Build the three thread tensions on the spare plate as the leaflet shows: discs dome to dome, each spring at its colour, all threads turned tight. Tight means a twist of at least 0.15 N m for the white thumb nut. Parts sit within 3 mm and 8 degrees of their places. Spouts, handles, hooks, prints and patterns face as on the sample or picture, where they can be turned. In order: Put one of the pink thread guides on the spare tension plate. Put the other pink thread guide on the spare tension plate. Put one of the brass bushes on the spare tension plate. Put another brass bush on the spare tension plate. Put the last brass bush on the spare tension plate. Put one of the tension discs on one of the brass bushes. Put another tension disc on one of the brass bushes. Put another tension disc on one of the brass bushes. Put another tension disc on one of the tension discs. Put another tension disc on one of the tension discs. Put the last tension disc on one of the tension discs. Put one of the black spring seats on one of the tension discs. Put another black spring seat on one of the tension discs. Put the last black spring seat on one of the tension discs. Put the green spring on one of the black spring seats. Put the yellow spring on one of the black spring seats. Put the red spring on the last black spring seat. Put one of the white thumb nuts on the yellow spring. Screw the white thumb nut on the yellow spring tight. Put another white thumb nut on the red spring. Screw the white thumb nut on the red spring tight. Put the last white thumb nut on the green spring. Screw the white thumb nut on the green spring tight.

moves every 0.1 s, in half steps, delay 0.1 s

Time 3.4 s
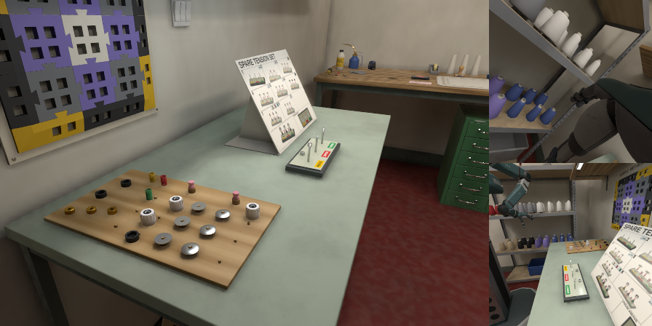C525 R563538286459588477418453466096t515488623i521606624m504606625e550443284

hold
B500500503
B500500512
B500500526
B500500539
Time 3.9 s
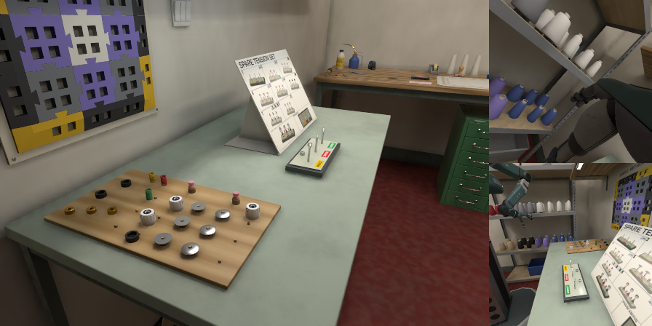C525 R564538283460588476420453463096t515488623i521606624m504606625e551443281

R501500498 B500500550
B500500559
B500500567
B500500573
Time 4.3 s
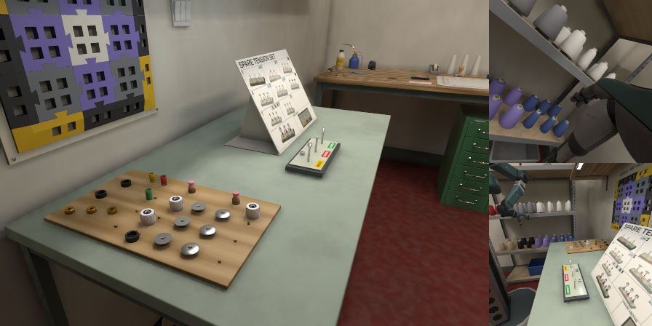C525 R571538271464588470427453450096t515488623i521606624m504606625e558443267

B500500578
R502500499 B500500580
B500500579
R500500500500500500500 B500500577
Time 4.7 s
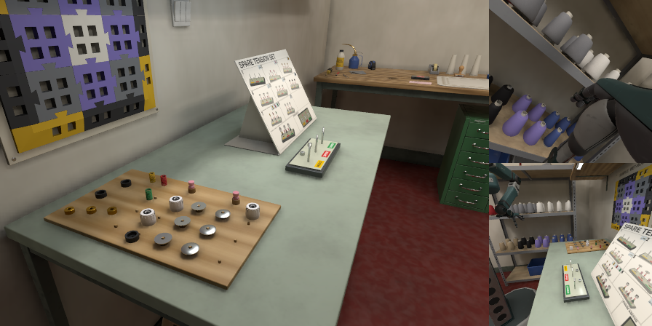C525 R583539256472588462440453435096t515488623i521606624m504606625e572443249

B500500572
B500500565
B500500556
B500500547
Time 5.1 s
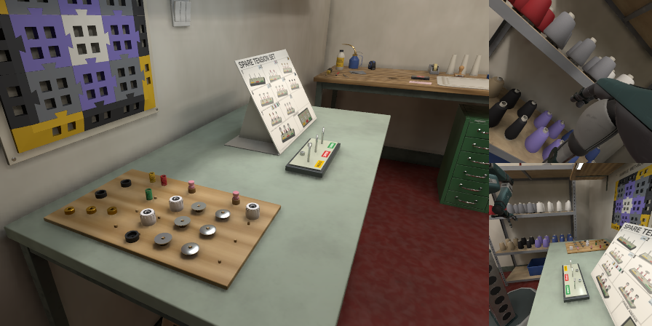C525 R596539246480588458454453424096t515488623i521606624m504606625e586442237

B500500536
B500500523
B500500510
R498500502 B501500497
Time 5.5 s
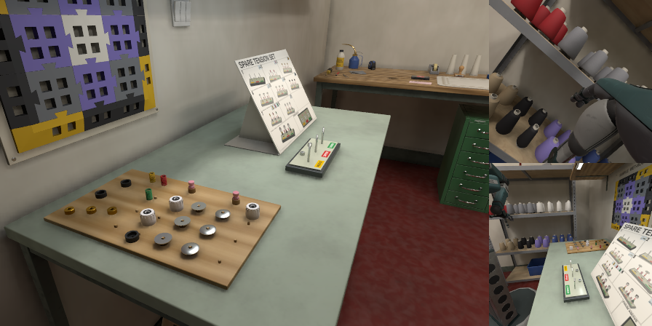C525 R602539243483588456460453421096t515488623i521606624m504606625e592442233

B504500485
B507500473
R496500499 B510500463
B512499453
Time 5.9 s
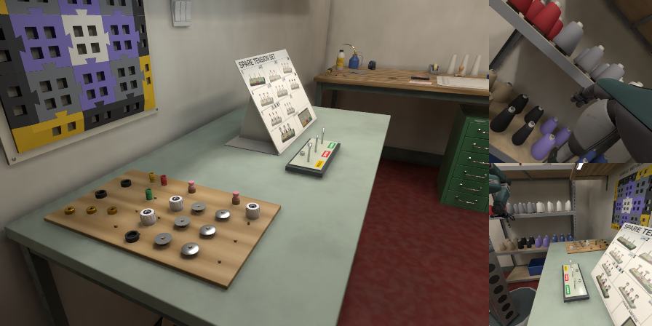C525 R594539245480588458455453424096t515488623i521606624m504606625e584443236

R498500501500500500500 B514499444
B516499437
B518499431
B520499424
